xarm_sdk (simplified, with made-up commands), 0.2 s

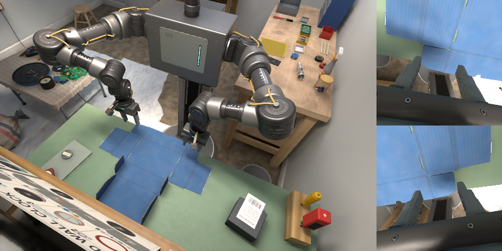R 381 -153 108, 2 10 -99, -2 -99 -10, 60. L 388 168 108, 2 -10 -99, -2 -99 10, 60. Base. Camera 879 313 922, -58 -20 -79, -39 92 5
right.set_servo_cartesian([381.3, -153.4, 108.3, -174.3, -1.2, -1.1])
right.set_gripper_position(463)
left.set_servo_cartesian([387.8, 168.4, 108.3, 174.2, -1.1, -1.2])
left.set_gripper_position(464)
base.move(0.0, 0.0, 0.0)

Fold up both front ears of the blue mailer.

right.set_servo_cartesian([358.8, -161.5, 108.1, -175.9, 0.1, -1.2])
left.set_servo_cartesian([366.1, 176.7, 107.5, 175.7, 0.1, -1.1])
